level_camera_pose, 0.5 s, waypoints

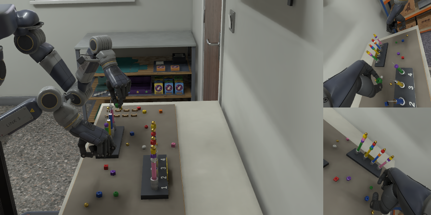R -209 572 952, 0 100 0, 100 0 1, 14, tips 17 26 106, 17 68 108, 7 44 74, -10 40 66, -21 39 59. L -182 519 1263, 1 100 0, -62 1 79, 3, tips 15 -36 124, 15 -64 125, 7 -44 65, -10 -42 58, -21 -41 52. Base. Camera 1462, -1 39 92, 100 3 0
R448643488500600500600500501014t500500500i500500500m500500500r500500500l500500500 L455630566501600500438501579003t500500500i500500500m500500500r500500500l500500500 B500500500

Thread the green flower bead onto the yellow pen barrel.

L446626561500600500450500586000t501494498i501506498m500500501l501500500
